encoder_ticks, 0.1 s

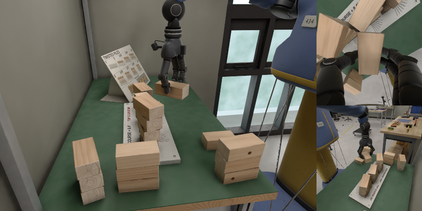R joints 115 33 -118 116 -69 13 -49, 679 -139 224, -1 0 -100, -77 -64 0, 55, tips 0 -39 176, 15 38 178, -15 39 178. Torso joints 644. Base. Camera 961 539 486, -29 -86 -43, -95 32 0
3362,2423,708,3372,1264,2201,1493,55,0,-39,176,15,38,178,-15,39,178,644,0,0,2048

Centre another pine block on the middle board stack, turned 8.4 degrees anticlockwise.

3374,2441,702,3318,1242,2226,1534,40,0,-24,174,15,26,176,-15,29,176,645,0,0,2048
